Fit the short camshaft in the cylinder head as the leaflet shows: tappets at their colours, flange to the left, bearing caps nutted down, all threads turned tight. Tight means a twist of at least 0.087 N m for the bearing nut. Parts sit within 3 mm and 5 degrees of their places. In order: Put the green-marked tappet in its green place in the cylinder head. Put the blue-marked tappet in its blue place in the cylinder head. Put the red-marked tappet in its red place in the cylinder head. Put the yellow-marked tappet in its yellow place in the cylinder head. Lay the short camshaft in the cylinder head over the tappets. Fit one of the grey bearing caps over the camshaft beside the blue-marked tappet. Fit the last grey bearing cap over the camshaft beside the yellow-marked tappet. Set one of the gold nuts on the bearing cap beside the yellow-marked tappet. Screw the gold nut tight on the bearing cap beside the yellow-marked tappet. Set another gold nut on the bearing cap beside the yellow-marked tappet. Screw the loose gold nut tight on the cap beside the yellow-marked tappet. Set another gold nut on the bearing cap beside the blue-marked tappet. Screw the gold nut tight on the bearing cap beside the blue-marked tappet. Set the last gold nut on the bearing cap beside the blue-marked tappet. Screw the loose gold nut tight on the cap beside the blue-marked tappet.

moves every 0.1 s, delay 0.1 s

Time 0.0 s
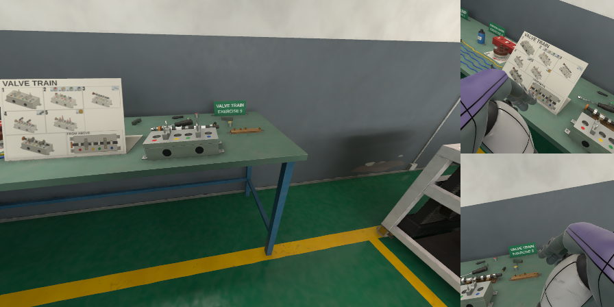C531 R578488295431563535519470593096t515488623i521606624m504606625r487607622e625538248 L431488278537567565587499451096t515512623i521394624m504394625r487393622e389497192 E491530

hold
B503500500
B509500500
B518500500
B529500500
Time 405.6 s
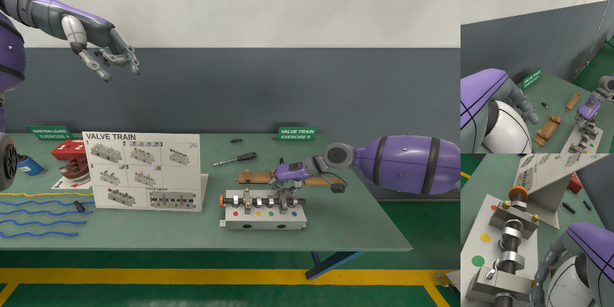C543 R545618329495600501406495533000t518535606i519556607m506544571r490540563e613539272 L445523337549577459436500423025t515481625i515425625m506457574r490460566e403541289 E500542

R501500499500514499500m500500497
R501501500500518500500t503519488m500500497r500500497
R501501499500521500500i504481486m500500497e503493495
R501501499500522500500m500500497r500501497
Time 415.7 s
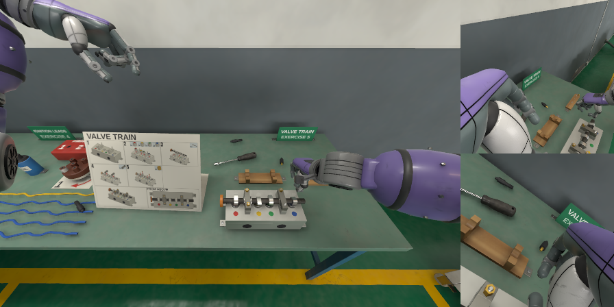C543 R560611334500600505504495600011t517529606i517565608m507544574r490540566e617543264 L445523337549577459436500423025t515481625i515425625m506457574r490460566e403541289 E500542

R556521519500515500500e504500492
R557523520500516500500e502502496
R557524519500516499500
R556523519500516499500
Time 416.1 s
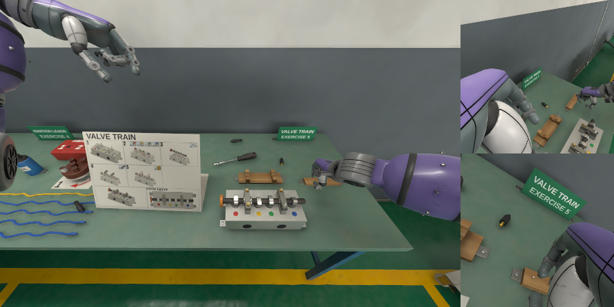C543 R583620341501600504525496597011t517529606i517565608m507544574r490540566e619543259 L445523337549577459436500423025t515481625i515425625m506457574r490460566e403541289 E500542

R554523519501515500500
R555523519501514500500
R554523518501512499500
R548520517500509499500e491507513
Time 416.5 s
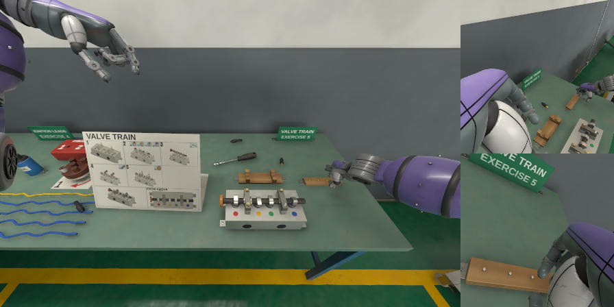C543 R603628348502600504542496590011t517529606i517565608m507544574r490540566e618547261 L445523337549577459436500423025t515481625i515425625m506457574r490460566e403541289 E500542

R538516513500505500500e492505512
R530511511501503500500
R522510507
R516506506
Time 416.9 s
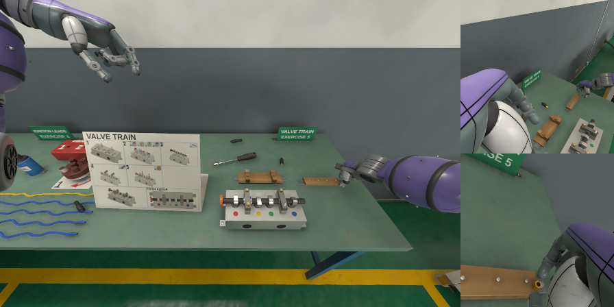C543 R621635354502600504551496586011t517529606i517565608m507544574r490540566e615549266 L445523337549577459436500423025t515481625i515425625m506457574r490460566e403541289 E500542

R508504503
hold
R500500500
hold
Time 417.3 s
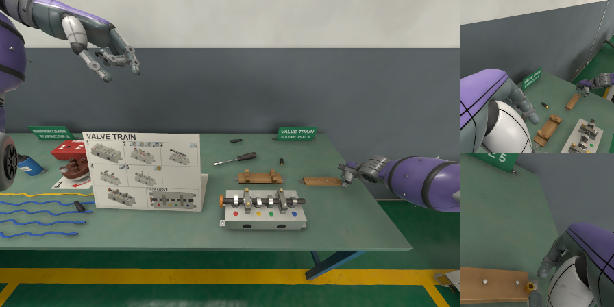C543 R624637355502600504551495586011t517529606i517565608m507544574r490540566e614551267 L445523337549577459436500423025t515481625i515425625m506457574r490460566e403541289 E500542

R500500500
R501503502
R502507504
R502510505
R502512504
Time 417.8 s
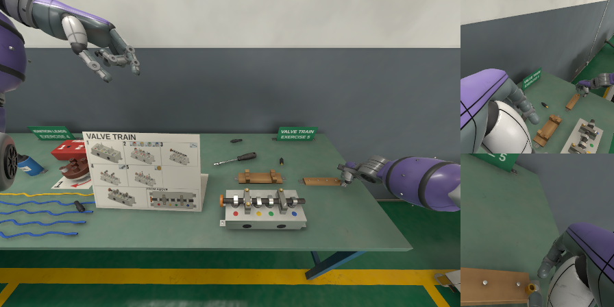C543 R625638356502600504551495586011t517529606i517565608m507544574r490540566e613552268 L445523337549577459436500423025t515481625i515425625m506457574r490460566e403541289 E500542

R502511502
R501509501
hold
hold
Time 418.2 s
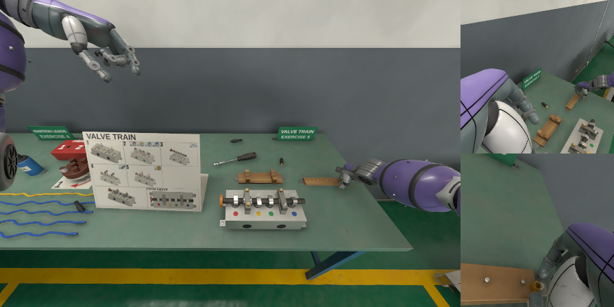C543 R625642357502600504551495586011t517529606i517565608m507544574r490540566e611554270 L445523337549577459436500423025t515481625i515425625m506457574r490460566e403541289 E500542

hold
Rt500503500i500497500
Rt500505500i501494500
hold
Ri501494500
